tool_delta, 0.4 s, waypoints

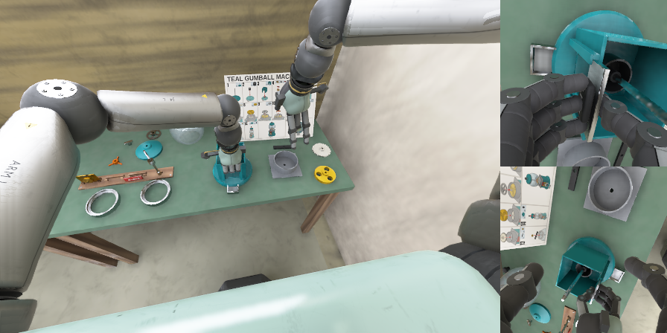R 112 391 490, -8 94 34, 40 34 -85, 78, tips 0 -49 145, 23 102 129, 0 47 147, -23 102 129. L -76 583 450, -6 97 25, -16 -26 95, 7, tips 0 17 147, 23 -5 141, 0 -8 142, -23 -2 139. Base. Camera 726, 0 80 60, 100 0 0

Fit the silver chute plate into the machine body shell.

R500500500500500500501t500500500i500500500m500500500r500500500 L499490542500500500493t500476489i500510495m500512494r501505497 B500500500
